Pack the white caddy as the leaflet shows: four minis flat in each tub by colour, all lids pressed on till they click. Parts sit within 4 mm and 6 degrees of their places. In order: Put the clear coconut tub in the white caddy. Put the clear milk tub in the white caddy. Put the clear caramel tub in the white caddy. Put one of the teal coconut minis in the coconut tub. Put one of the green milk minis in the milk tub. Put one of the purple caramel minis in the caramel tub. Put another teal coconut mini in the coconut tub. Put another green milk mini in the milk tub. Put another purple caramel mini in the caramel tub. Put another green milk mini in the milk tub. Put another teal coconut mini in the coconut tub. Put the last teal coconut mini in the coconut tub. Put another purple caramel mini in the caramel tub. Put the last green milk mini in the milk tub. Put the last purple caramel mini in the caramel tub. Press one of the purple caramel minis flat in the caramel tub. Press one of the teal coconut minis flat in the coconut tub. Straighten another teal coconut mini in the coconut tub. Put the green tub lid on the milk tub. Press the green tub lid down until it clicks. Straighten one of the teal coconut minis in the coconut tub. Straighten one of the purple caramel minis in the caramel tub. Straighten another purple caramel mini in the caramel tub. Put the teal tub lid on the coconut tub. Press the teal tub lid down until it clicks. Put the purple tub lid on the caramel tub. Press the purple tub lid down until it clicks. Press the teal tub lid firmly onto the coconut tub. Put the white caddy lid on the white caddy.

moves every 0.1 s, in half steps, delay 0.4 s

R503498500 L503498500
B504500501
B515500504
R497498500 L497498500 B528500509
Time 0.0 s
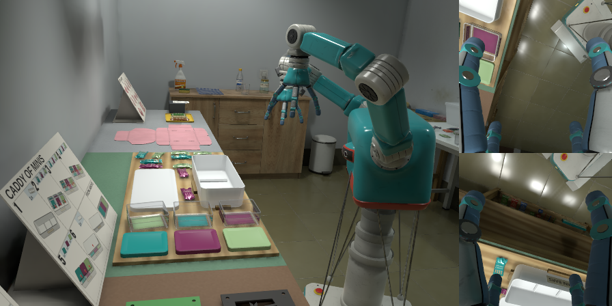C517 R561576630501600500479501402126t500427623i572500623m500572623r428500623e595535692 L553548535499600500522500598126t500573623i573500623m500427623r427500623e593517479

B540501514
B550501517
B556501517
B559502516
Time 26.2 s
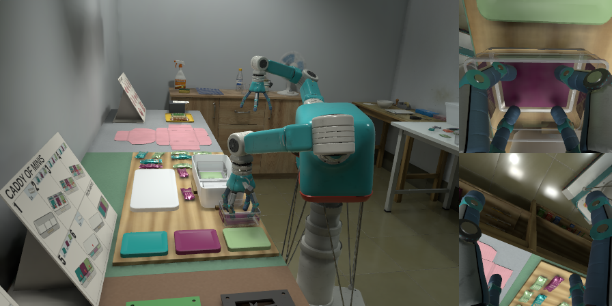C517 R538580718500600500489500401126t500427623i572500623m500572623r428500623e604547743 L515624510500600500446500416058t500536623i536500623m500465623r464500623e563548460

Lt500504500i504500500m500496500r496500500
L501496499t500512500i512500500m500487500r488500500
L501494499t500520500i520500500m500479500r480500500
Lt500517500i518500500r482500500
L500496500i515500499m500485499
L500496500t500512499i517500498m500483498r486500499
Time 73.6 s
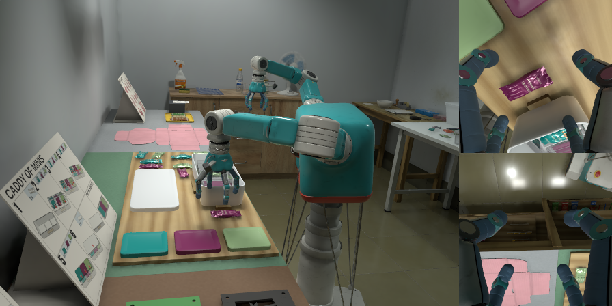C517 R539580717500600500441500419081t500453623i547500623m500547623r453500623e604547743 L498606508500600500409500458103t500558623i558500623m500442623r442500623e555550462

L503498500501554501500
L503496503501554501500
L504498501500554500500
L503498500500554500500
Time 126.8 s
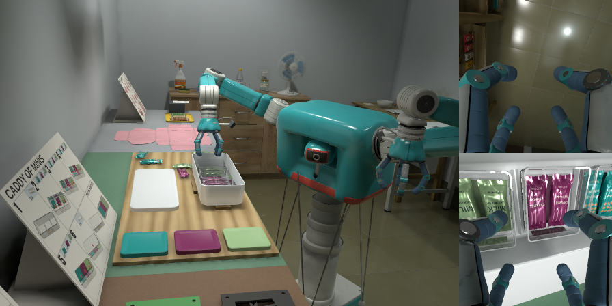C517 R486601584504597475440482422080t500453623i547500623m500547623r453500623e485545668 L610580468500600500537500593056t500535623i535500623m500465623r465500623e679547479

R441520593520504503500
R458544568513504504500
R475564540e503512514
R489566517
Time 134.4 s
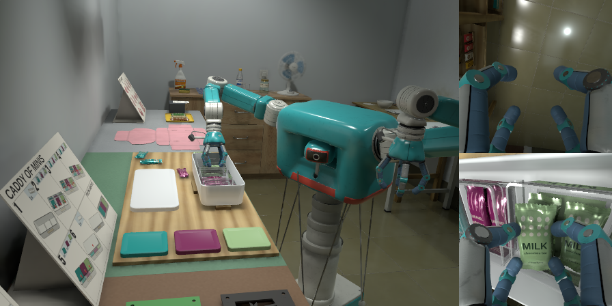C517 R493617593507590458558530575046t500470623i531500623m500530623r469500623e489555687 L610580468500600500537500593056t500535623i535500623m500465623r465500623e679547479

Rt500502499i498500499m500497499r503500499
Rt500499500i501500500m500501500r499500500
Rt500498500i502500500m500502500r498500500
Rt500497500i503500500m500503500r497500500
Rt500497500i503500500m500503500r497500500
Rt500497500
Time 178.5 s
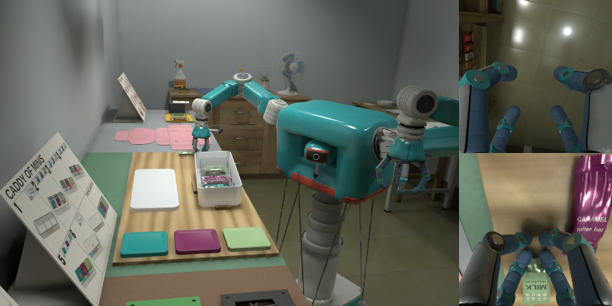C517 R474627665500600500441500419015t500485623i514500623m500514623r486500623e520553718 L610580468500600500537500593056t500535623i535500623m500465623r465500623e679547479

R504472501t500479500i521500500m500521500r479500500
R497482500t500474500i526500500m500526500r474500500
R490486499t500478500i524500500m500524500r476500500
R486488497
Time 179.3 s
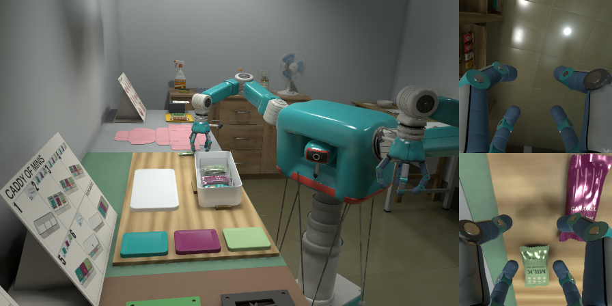C517 R473621665500600500441500419072t500456623i542500623m500542623r458500623e521553718 L610580468500600500537500593056t500535623i535500623m500465623r465500623e679547479

R475496497
R477498497
R482498499
R484498499
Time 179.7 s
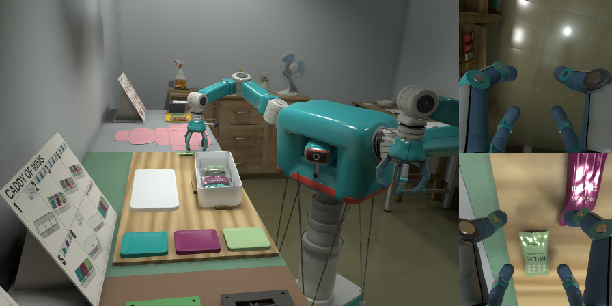C517 R468620664500600500441500419081t500453623i547500623m500547623r453500623e518552716 L610580468500600500537500593056t500535623i535500623m500465623r465500623e679547479

R487498499
R492498497
hold
hold
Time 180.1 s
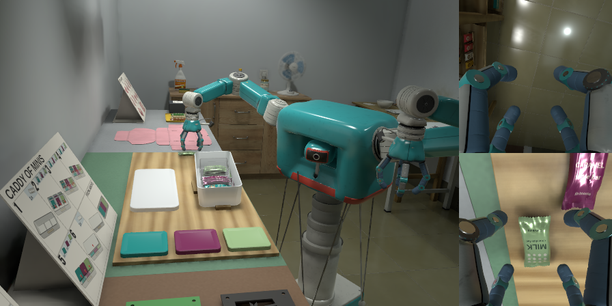C517 R463620663500600500442500419081t500453623i547500623m500548623r453500623e515552714 L610580468500600500537500593056t500535623i535500623m500465623r465500623e679547479

hold
R492506500500496500500
R484518499500492500500
R490526499500494500500
R497528500
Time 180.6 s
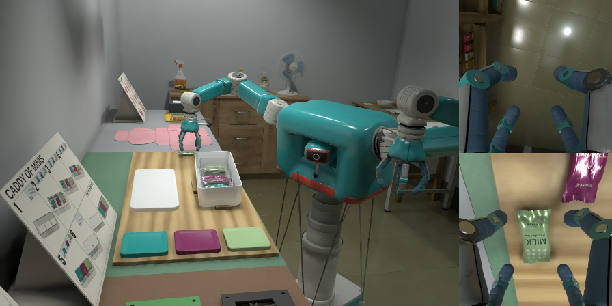C517 R462620663500600500442500419081t500453623i547500623m500548623r453500623e513552713 L610580468500600500537500593056t500535623i535500623m500465623r465500623e679547479

R500522500
R500516500
hold
hold
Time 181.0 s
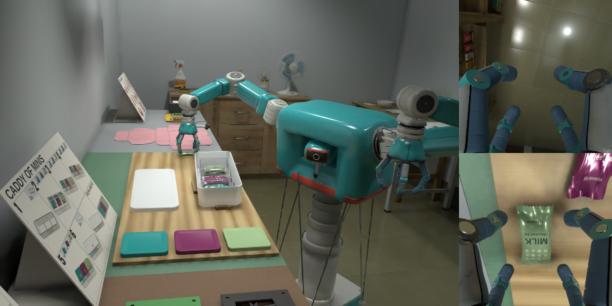C517 R460624663500600500445500417081t500453623i547500623m500548623r453500623e511552711 L610580468500600500537500593056t500535623i535500623m500465623r465500623e679547479

hold
R501496501t500509500i491500500m500492500r509500500
R501490501t500512500i488500500m500488500r512500500
Rt500512500i488500500m500488500r512500500
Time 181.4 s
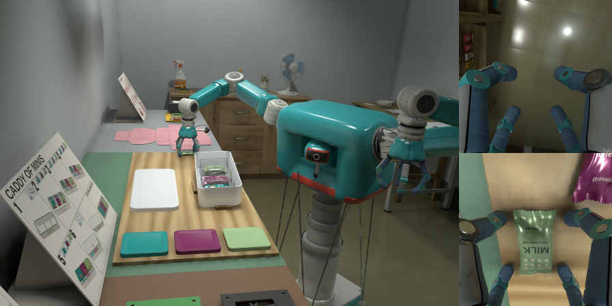C517 R459627662500600500445500417081t500453623i547500623m500548623r453500623e510552711 L610580468500600500537500593056t500535623i535500623m500465623r465500623e679547479

Rt500512500i488500500m500488500r512500500
Rt500510500i489500500m500488500r511500500
Rt500504499i495500499m500494499r506500499
Rt500504498i492500498m500492498r507500498
Rt500504498
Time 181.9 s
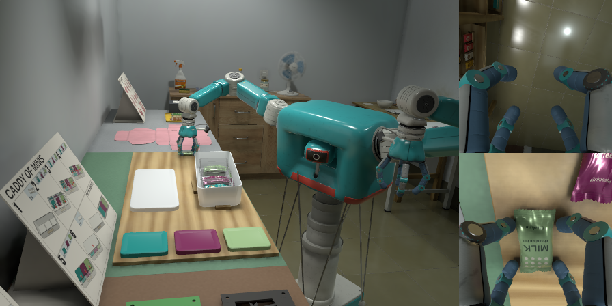C517 R460626663500600500445500417059t500464623i537500623m500537623r463500623e510552711 L610580468500600500537500593056t500535623i535500623m500465623r465500623e679547479

Rm500494498
hold
hold
Ri492500498m500493498
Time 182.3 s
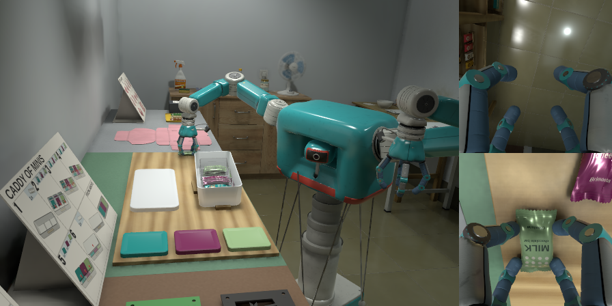C517 R460626663500600500445500417049t500469623i533500623m500532623r468500623e510552711 L610580468500600500537500593056t500535623i535500623m500465623r465500623e679547479

Rt500504499i491500497m500492498r507500498
R501494501t500505499i490500497m500491498r508500498
R500470500m501491497
R501442496m501491497
R508424489m501491497
R514418477m501491497
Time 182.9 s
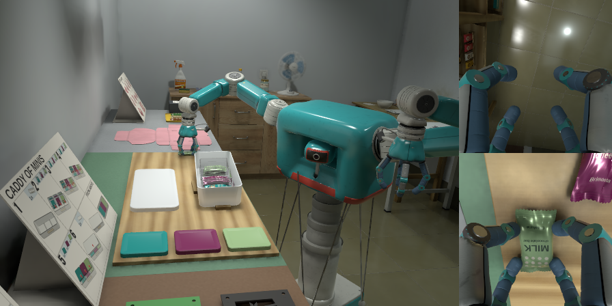C517 R460626663500600500445500417049t500469622i532500623m500532623r469500622e510552711 L610580468500600500537500593056t500535623i535500623m500465623r465500623e679547479

R523424460503500500500m501491498
R533432442506500500500
R547450417510502501500
R558468397513504501500
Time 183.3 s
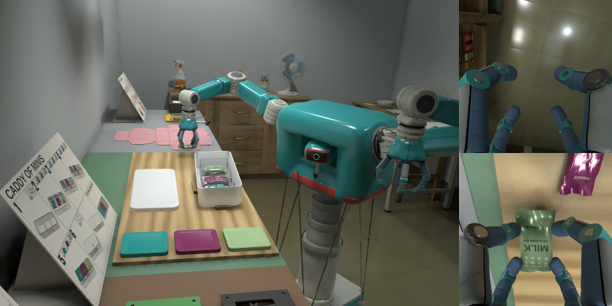C517 R460616661500600500445500417048t500470623i532500623m500532623r469500622e512551712 L610580468500600500537500593056t500535623i535500623m500465623r465500623e679547479

R562484387516504501500e436474419
R562492384517504503500
R561492383517504500500
R559498381518504496500m501491498
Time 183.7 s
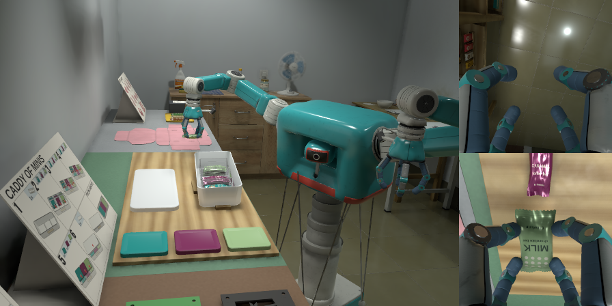C517 R467602649499600504444503417048t500470623i532500623m500531623r469500622e507549708 L610580468500600500537500593056t500535623i535500623m500465623r465500623e679547479

R555508385520504494500i490500497m501491498
R554520395516504496500m501491498e472486361
R541532428510502499500m501491497
R524538462m501491497
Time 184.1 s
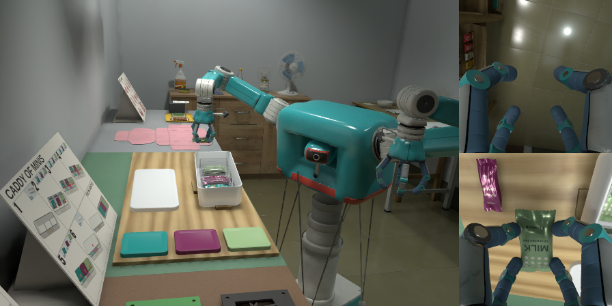C517 R480599623498598517442513420048t500470623i532500623m500531623r469500622e493543686 L610580468500600500537500593056t500535623i535500623m500465623r465500623e679547479

R511526486m502491498
R504508496500500500500m502491498
R501498501m502491498
Rm502491498
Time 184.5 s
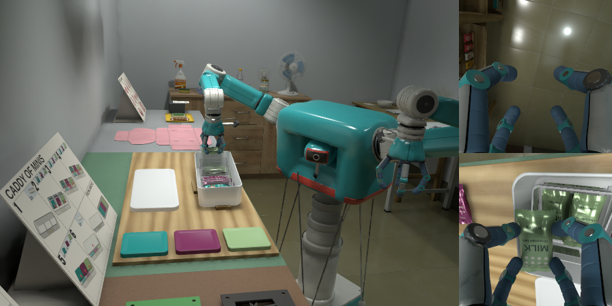C517 R491604602501595530440525424048t500470623i532500623m500531623r469500622e485540658 L610580467500600500537500593056t500535623i535500623m500465623r465500623e679547479

Rm502491498
Rm502491498
R504500501499500499500m502491498
R508502503499498499500m502491498
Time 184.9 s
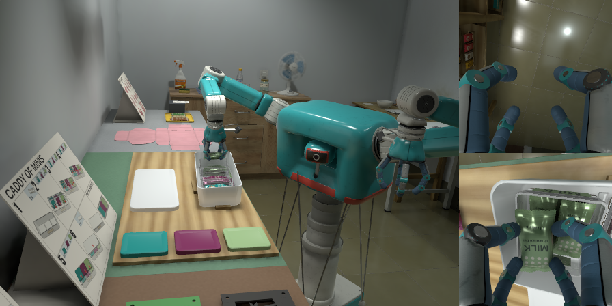C517 R492607600501595530440525424048t500470623i532500623m500531623r469500622e484542655 L610580468500600500537500593056t500535623i535500623m500465623r465500623e679547479

R508510503m502491498
R506520503m502491497
R503524503m502491497
R501520501m502491497
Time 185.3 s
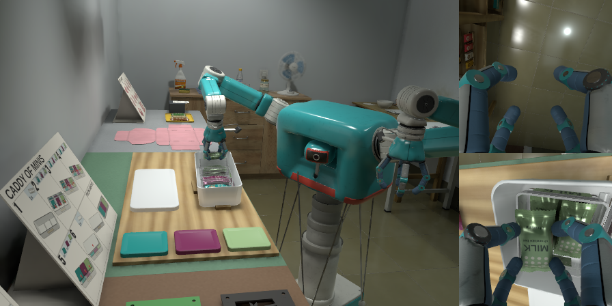C517 R493608600502595530440525424048t500470623i532500623m500531623r469500623e484542655 L610580468500600500537500593056t500535623i535500623m500465623r465500623e679547479

R501512501m502491498
Rm502491498
Rm502491498
Rm502491498
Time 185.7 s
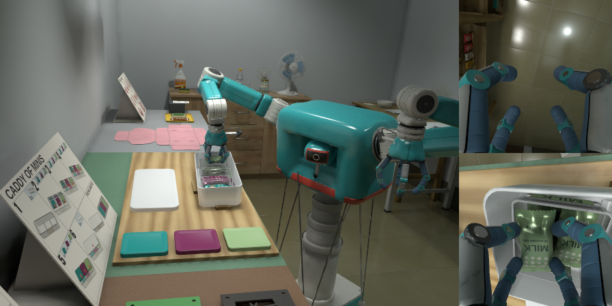C517 R494612600502595530441525423048t500470623i532500623m500531623r469500623e483544655 L610580468500600500537500593056t500535623i535500623m500465623r465500623e679547479

Rm502491498
Rt500502499i495500499m501496499r504500499
Rt500499500i499500500m500499500r501500500
Rt500498500i502500500m500502500r498500500
Rt500497500i503500500m500503500r497500500
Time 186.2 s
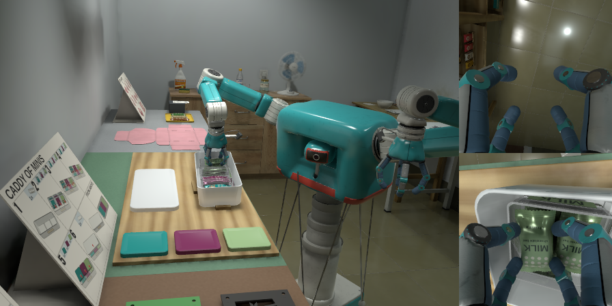C517 R494614600502595530441525423048t500470623i532500623m500531623r469500623e483544655 L610580468500600500537500593056t500535623i535500623m500465623r465500623e679547479

hold
Rt500498500
R500488500t500498500r499500500
R500474500r499500500
R500462500
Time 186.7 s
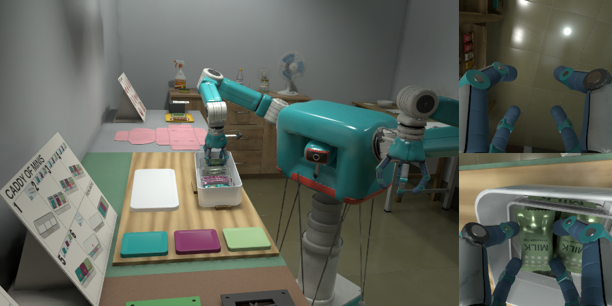C517 R494614600502596530441525423052t500468623i534500623m500533623r467500623e483544655 L610580468500600500537500593056t500535623i535500623m500465623r465500623e679547479

R500458500
R500466500r499500500
R500482500
hold
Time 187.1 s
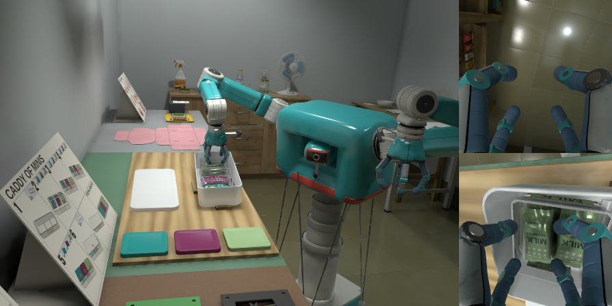C517 R494610600502596530441525423055t500465623i535500623m500535623r466500623e483544655 L610580468500600500537500593056t500535623i535500623m500465623r465500623e679547479

hold
R497480523496500499500t500495500i505500500m500505500r495500500
R494464554492500500500t500487500i513500500m500513500r487500500
R496472595483502506500
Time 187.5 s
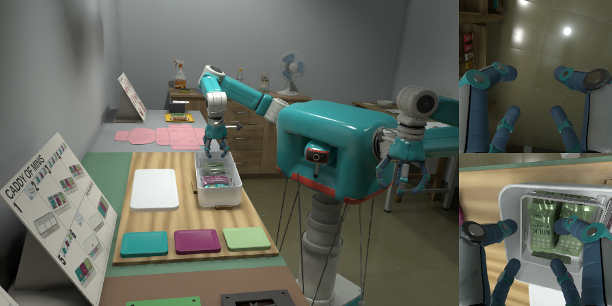C517 R493605600502596529441525423056t500465623i535500623m500535623r465500623e484541656 L610580468500600500537500593056t500535623i535500623m500465623r465500623e679547479

R497490624475502508500
R493498637476502504500i504500500r496500500
R490502634480502500500
R487516629482504499500
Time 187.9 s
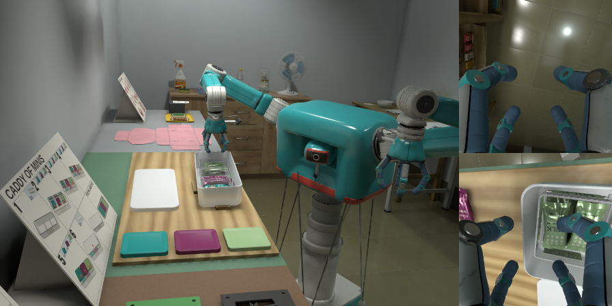C517 R492601608501597525441521422070t500458623i541500623m500541623r459500623e486540664 L610580468500600500537500593056t500535623i535500623m500465623r465500623e679547479

R489534619483504497500
R490552592489502497500e589538578
R493562561e555526544
R497562531499500501500e525508514
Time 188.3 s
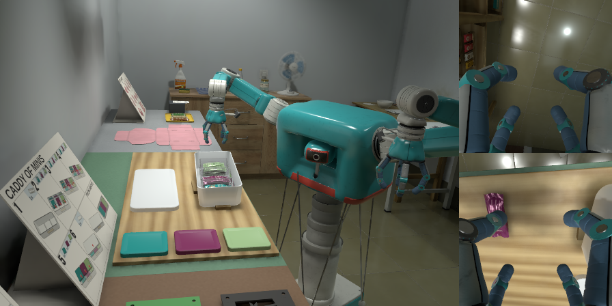C517 R491601636499600507439505421081t500452623i547500623m500547623r453500623e501546700 L610580468500600500537500593056t500535623i535500623m500465623r465500623e679547479

R499556516e510498504
R500532506e500500500
hold
R500498500
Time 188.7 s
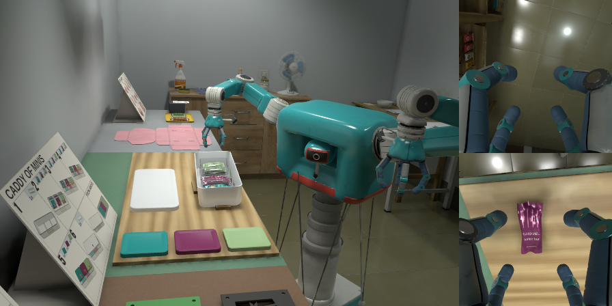C517 R489614654500600499438500422081t500452623i547500623m500547623r453500623e521554718 L610580468500600500537500593056t500535623i535500623m500465623r465500623e679547479

hold
R499498501
R487506499501498499500
R477518494503494500500
R482526496
